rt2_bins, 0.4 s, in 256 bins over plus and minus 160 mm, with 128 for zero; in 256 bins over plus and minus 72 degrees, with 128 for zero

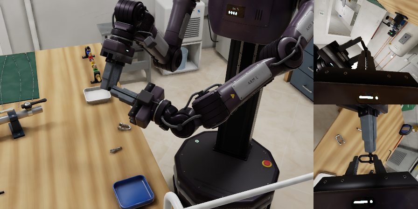R 605 -250 158, 55 -4 -83, 83 6 55, 39. L 620 -217 157, -2 -99 14, 92 -7 -38, 2. Camera 1267 219 665, -73 -36 -58, -44 90 1

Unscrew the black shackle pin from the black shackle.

0 128 128 128 128 128 128 188 128 128 128 125 205 115 218
